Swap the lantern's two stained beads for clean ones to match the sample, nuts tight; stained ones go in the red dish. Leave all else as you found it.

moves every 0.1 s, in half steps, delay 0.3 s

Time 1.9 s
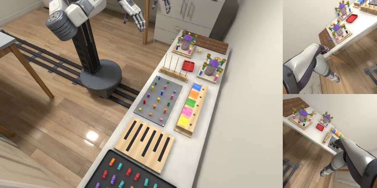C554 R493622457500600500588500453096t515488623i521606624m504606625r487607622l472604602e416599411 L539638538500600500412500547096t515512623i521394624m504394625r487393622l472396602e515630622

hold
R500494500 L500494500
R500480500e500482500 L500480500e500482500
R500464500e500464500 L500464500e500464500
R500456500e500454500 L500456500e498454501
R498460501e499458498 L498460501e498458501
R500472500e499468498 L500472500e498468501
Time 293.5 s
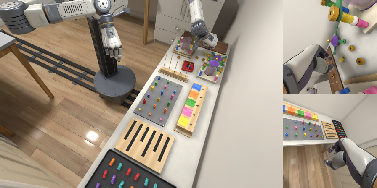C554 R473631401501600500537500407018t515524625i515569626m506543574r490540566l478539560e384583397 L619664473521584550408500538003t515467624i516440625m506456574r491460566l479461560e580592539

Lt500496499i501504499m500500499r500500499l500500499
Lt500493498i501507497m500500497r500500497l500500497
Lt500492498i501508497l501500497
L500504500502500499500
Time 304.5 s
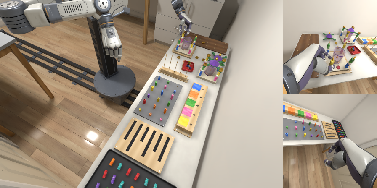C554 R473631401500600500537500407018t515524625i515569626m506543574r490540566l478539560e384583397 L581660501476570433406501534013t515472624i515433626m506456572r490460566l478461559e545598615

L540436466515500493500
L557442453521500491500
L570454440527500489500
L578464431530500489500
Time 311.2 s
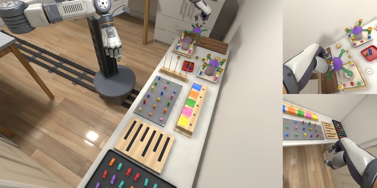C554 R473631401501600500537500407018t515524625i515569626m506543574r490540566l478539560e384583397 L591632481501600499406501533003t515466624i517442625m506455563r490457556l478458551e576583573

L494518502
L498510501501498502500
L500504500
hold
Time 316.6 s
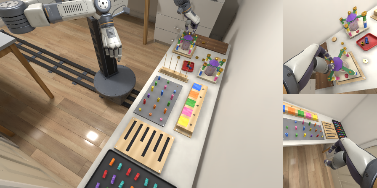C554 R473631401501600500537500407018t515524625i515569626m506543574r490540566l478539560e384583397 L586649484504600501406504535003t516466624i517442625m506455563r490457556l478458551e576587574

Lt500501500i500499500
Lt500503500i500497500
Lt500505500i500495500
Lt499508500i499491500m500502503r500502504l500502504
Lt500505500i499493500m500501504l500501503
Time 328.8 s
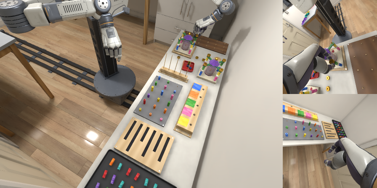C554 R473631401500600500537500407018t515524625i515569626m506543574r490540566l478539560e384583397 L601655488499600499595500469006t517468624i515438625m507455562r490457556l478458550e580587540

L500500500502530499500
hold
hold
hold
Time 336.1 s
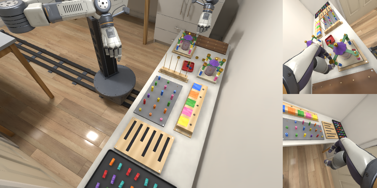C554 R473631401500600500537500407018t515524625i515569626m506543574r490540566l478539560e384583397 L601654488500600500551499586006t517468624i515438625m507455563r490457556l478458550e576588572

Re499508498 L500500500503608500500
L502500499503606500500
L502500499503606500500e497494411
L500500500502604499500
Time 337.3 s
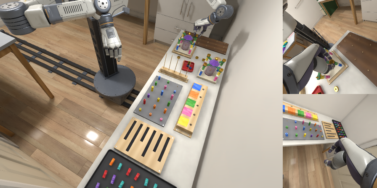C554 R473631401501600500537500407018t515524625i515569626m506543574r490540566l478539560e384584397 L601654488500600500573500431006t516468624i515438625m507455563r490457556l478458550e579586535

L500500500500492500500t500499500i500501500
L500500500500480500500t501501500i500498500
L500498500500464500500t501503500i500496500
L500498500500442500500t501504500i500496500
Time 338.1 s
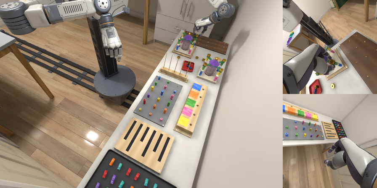C554 R473631401501600500537500407018t515524625i515569626m506543574r490540566l478539560e384584397 L601654488500600500591500459013t516472624i515433626m507455563r490457556l478458550e580587540

L500496500498386501500m499500504r500502506l501501506
L498496501497386500500m499499504r500501505
L498498501499384498500m500500502r500501505l501501504
L498498501497388500500m500500502r500500502l500500502
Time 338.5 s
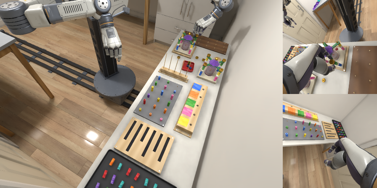C554 R473631401501600500537500407018t515524625i515569626m506543574r490540566l478539560e384584397 L601653488500600501592500538014t515474624i515432626m506456569r490459560l478460555e579587559

L500498500497398500500m500500502r500500501l500500501
L499500498499408498500
L499500498500416500500m500500502
L499500498498422501500
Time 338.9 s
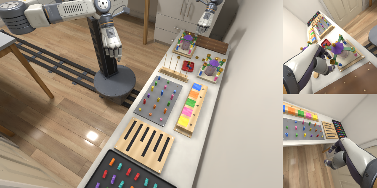C554 R473631401501600500537500407018t515524625i515569626m506543574r490540566l478539560e384584397 L601653489500600501536499593014t515474624i515432626m506456572r490460566l479461559e573588580

L497500500498426501500
L497500500500426500500
L500500500500426500500
L502500499500424500500
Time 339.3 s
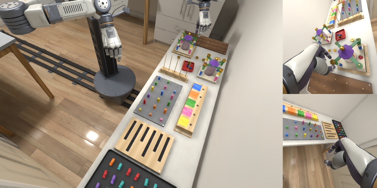C554 R473631401501600500537500407018t515524625i515569626m506543574r490540566l478539560e384584397 L601653488499600501478499597014t515474624i515432626m506456574r490460566l479461559e570589588

L502500499499418498500
Re501500502 L502500499500408497500e521488453
L502500499502400499500
L503498498500392500500
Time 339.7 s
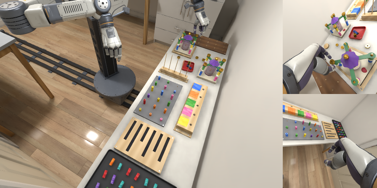C554 R473631401500600500537500407018t515524625i515569626m506543574r490540566l478539560e384584397 L601653488499600500431499572014t515474624i515432626m506456574r490460566l479461559e571589586

L502502499500386500500
L500504500503384500500e528484389
L500504500503384500500e520482386
L500504500503384500500
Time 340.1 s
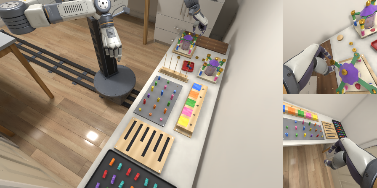C554 R473631401500600500537500407018t515524625i515569626m506543574r490540566l478539560e384584397 L601653488500600499400500508014t515474624i515432626m506456574r490460566l479461559e577587570

L500502500503394500500
L499502498501412502500e501506430
L500504500501436502500
L500500500501468502500
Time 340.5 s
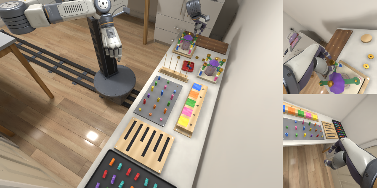C554 R473631401500600500537500407018t515524625i515569626m506543574r490540566l478539560e384584397 L601654488501600499426500432014t515474624i515432626m506456574r490460566l479461559e580586550

hold
hold
hold
Lt500497500i500504500
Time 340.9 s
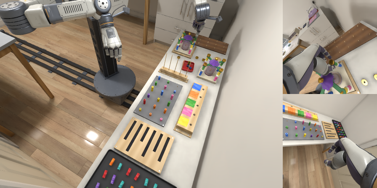C554 R473631401500600500537500407018t515524625i515569626m506543574r490540566l478539560e384584397 L601654488500600500457500410014t515474624i515432626m506456574r490460566l479461559e580586544

Lt500495500i500506500
Li500506500
Lt500496500i500505500
Lt500498499i500504499
Lt500492498i501510497m500500498r500500499l500500499
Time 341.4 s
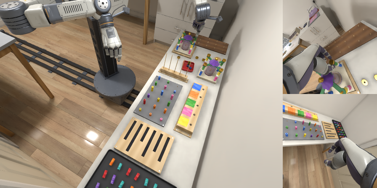C554 R473631401500600500537500407018t515524625i515569626m506543574r490540566l478539560e384584397 L601654488500600500456500410009t515471624i515436626m506456574r490460566l479461559e580586544

Lt501486495i503516494m500500497r500500497l501500497
Lt501483495i503517494m500500497
Lt502483495i503517494m500500497r500500497
L500500500500518500500m500500497r500500497l500500498
L500500500500542500500m500500497l500500498
L500500500498570501500m500500497r500500497l500500498
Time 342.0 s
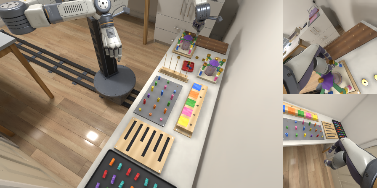C554 R473631401500600500537500407018t515524625i515569626m506543574r490540566l478539560e384584397 L601654488500600500456500410006t515469624i516439625m506456571r490460563l479461556e580586544

L500500500498592501500m500500497r500500497l501499498e498490565
L500500500499602498500
L500500500499604498500m500500497r500499498l500499498
L500500500500606500500
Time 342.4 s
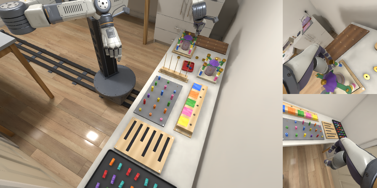C554 R473631401501600500537500407018t515524625i515569626m506543574r490540566l478539560e384584397 L601654488499600500427500432006t515469624i516439625m506456568r490460560l479461554e580585553

L500500500500606500500e475506598
L500500500500604500500m500499498r499499499l500499499
L498500501498604501500
L498500501498596501500
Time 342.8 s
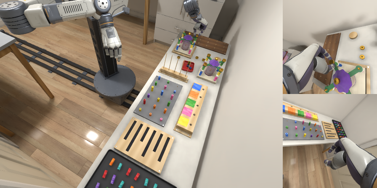C554 R473631401501600500537500407018t515524625i515569626m506543574r490540566l478539560e384584397 L601654488500600501401500511006t516469624i516439625m506456564r490459558l479459552e576586572

L501500502497586500500t501484495r500499499
L501500502498580501500
L501500502500576500500
L500502500500574500500
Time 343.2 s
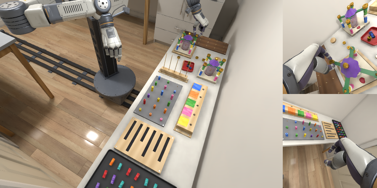C554 R473631401501600500537500407018t515524625i515569626m506543574r490540566l478539560e384584397 L601654488500600501426500567007t516468624i516438625m506455563r490459557l478458551e570589586

L501500502500572503500
L501500502500574503500
L503500500500574500500
L501500502501580502500
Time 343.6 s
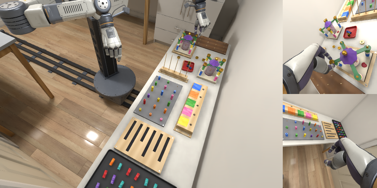C554 R473631401501600500537500407018t515524625i515569626m506543574r490540566l478539560e384584397 L601654488501600501471500596007t516468624i516438625m506455563r490458556l478458551e570589587

L501500502501592502500
L500500500500604503500t499484495i503518494r500499499
L502500499500608503500e531500403
L502500499501608502500
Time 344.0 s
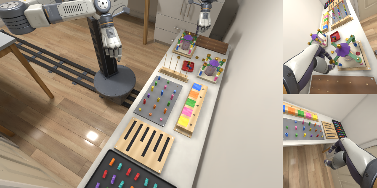C554 R473631401501600500537500407018t515524625i515569626m506543574r490540566l478539560e384584397 L601654488501600501526499596006t517468624i516438626m506455563r490458556l478458551e574589579

L500500500503608500500e519498391
L500500500503606500500
L500500500503608500500e508494393
L500500500504608502500
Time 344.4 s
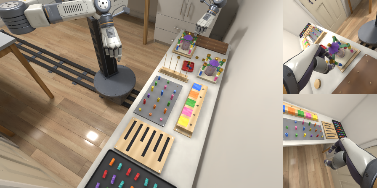C554 R473631401500600500537500407018t515524625i515569626m506543574r490540566l478539560e384584397 L601654488501600499586500552006t516467624i516438626m506455563r490457556l478458551e579589560

L500500500504608502500e496492414
L500500500503598500500
L500500500503582500500
L500500500503558500500e496490472
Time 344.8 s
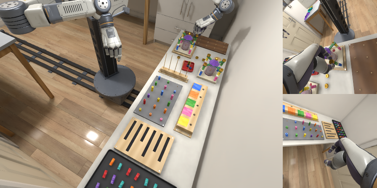C554 R473631401500600500537500407018t515524625i515569626m506543574r490540566l478539560e384584397 L601654488500600499597499477006t515468624i516438626m506455563r490457556l478458551e580588541

L500500500503528500500
hold
hold
hold
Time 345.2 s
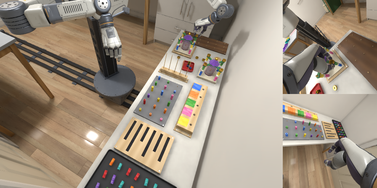C554 R473631401500600500537500407018t515524625i515569626m506543574r490540566l478539560e384583397 L601654488500600500574500432006t515468624i516438626m506455563r490457556l478458551e579586535

L500500500500494500500t501491498i501510497
L500500500500486500500t500499500i500501500
L500500500500468500500t500502500i500498500
L502498499500448500500t500504500i500496500
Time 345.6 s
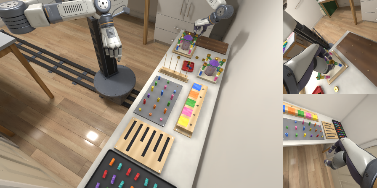C554 R473631401500600500537500407018t515524625i515569626m506543574r490540566l478539560e384583397 L601654488500600500573500432006t515468624i516438626m506455563r490457556l478458551e579586535

L500498500500420500500t501505499i500494499m500500502r500501502l500501501e504506535
L500498500500400500500t501504500i499495499m500501506r500502504
L501496502499388498500i499498500l500502505
L500496503497386500500i499500500m500500506r500501506l500501504e498498598
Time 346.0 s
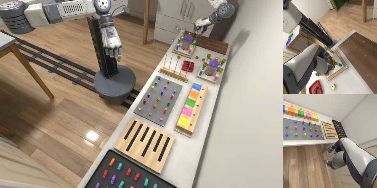C554 R473631401501600500537500407018t515524625i515569626m506543574r490540566l478539560e384584397 L601654488500600500589500455011t514471624i516435626m506455563r490457556l478458551e580588539

L500496503498386501500m500500502
L497496500498386501500i500501500m500500502r500500504l501501503
L499496498499386498500m500500502r500500502l501501503
L500498500499386498500r500500502e470498605
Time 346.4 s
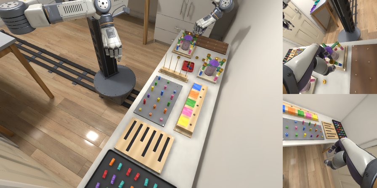C554 R473631401501600500537500407018t515524625i515569626m506543574r490540566l478539560e384584397 L601654488500600501595499533016t515475624i515431626m506456570r490459562l478460556e579588558

L498498501497396500500m500500502r500500502l500500502
L497498500497406500500m500500502
L499500498499414498500
L499500498499420498500m500500502
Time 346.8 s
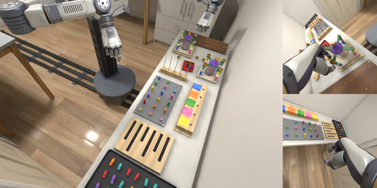C554 R473631401501600500537500407018t515524625i515569626m506543574r490540566l478539560e384584397 L601653488500600502541499591016t515475624i515432626m507456572r490459565l479461559e574588579

L499500498498424501500
L497500500498426501500
L500500500500426500500
L500500500500424500500
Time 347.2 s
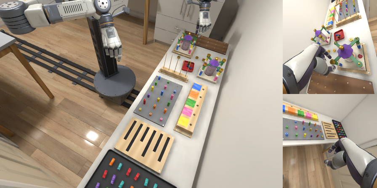C554 R473631401500600500537500407018t515524625i515569626m506543574r490540566l478539560e384584397 L601653488500600501482499598016t515475624i515432626m507456574r490459566l478461560e570589588

L502498499500420500500
L502498499500412500500
L502500499502406499500
L502502499502398499500e531488420
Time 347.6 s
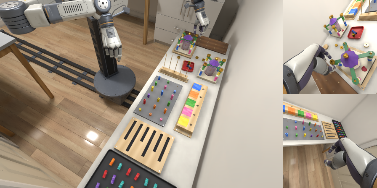C554 R473631401500600500537500407018t515524625i515569626m506543574r490540566l478539560e384584397 L601653489499600500434499575016t515475624i515432626m507456574r490459566l478461560e570589587

L502502499502390499500
L502502499502384499500e529482388
L500506500501384502500
L502502499503386500500e515492392
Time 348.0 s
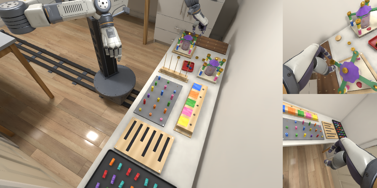C554 R473631401500600500537500407018t515524625i515569626m506543574r490540566l478539560e384584397 L601653488500600499400500505016t515475624i515432626m507456574r490459566l478461560e576587572

L500502500503388500500
L498502501503404500500
L497504500501426502500
L499502498501456502500e499502473
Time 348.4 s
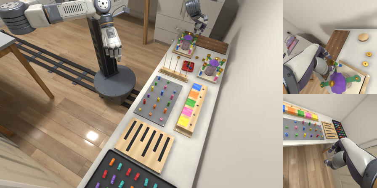C554 R473631401500600500537500407018t515524625i515569626m506543574r490540566l478539560e384584397 L601654488500600499421500438016t515475624i515432626m507456574r490459566l478461560e580586551

hold
hold
hold
Lt500495500i500506500
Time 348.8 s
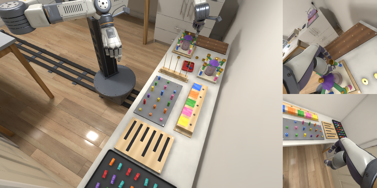C554 R473631401500600500537500407018t515524625i515569626m506543574r490540566l478539560e384583397 L601654488500600500457500410016t515475624i515432626m507456574r490459566l478461560e580587544

hold
Lt500495500i500506500
Lt499496500i500504500
Lt500498499i501504499
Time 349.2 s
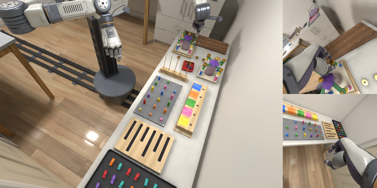C554 R473631401500600500537500407018t515524625i515569626m506543574r490540566l478539560e384583397 L601654488500600500456500410012t515472624i515435626m507456574r490459566l478461560e580587544

Lt501492498i502510497m500500498r500500498l501499498
Lt502485495i503516494m500500497r500500497
Lt501483495i502517494m500500497l501500497
L500500500500510500500i502518494m500500497r500500497l501500497
L500500500500532500500m500500497r500500497
L500500500500558500500m500500497r500500497l500500498
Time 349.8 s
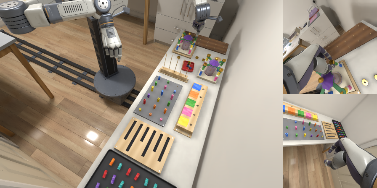C554 R473631401500600500537500407018t515524625i515569626m506543574r490540566l478539560e384583397 L601654488500600500456500410007t516469624i516439625m507456572r490459564l479460558e580587544

L500500500500584500500m500500497r500500497l500500498
L500500500498598501500e495492575
L500500500497604500500i503517494m500500497r500499497l500499498
L500500500499606498500
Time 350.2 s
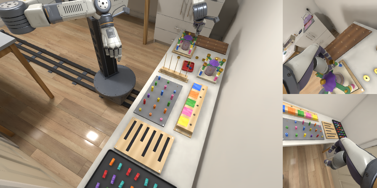C554 R473631401501600500537500407018t515524625i515569626m506543574r490540566l478539560e384583397 L601654488500600501432500427006t515469624i515439626m507456569r490460561l479461555e580587551

L498500501500606500500m500500497l500499498e478504601
L500500500500606500500m500500497r499499498
L500500500500604500500
L498500501498600501500
